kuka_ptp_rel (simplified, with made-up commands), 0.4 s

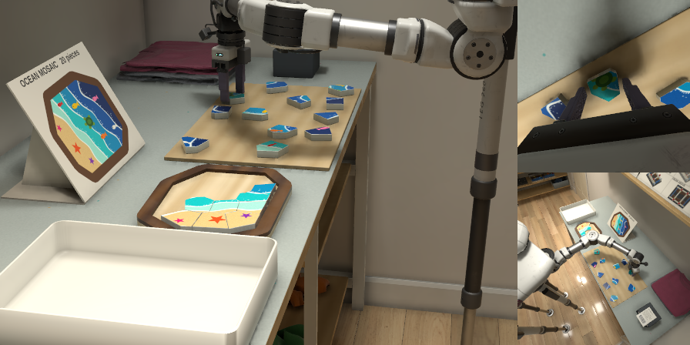R joints 12 97 95 75 82 87 -48, 641 -466 34, 0 0 -100, -62 -79 0, 66. Torso joints 549. Base. Camera 939 1526 626, -16 -91 -37, -98 18 -2

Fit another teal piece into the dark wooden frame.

GRIP(44.7)
